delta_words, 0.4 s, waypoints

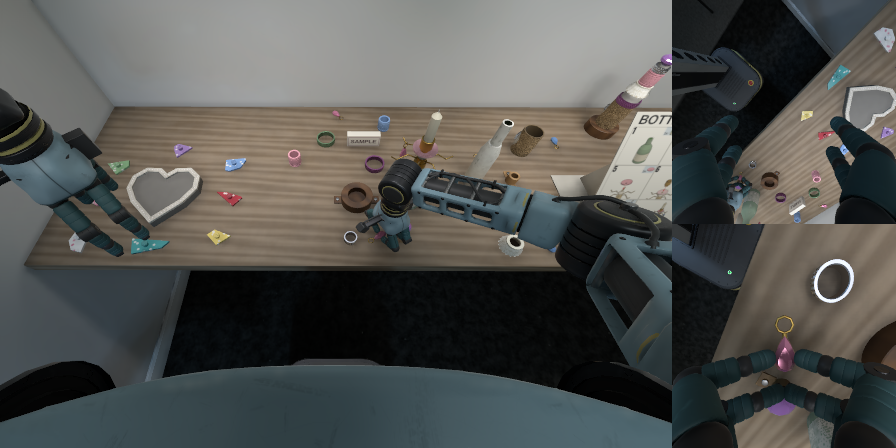R 129 654 342, 3 100 2, -50 0 87, 14, tips 18 -14 109, 19 16 109, -19 7 108, -19 -7 108. L -320 349 216, 0 100 -1, -67 0 74, 96, tips 18 56 131, 19 -56 131, -19 -56 131, -19 56 131. Base. Head 0 60. Camera 679, 0 87 50, 100 0 0

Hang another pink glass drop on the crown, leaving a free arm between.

R up 3 away 1 ccw 2 tipright 1 close 14t500502498i500496498m500499500r500501500 L right 0i500499500m500500500r500501500 B500500500 E500500
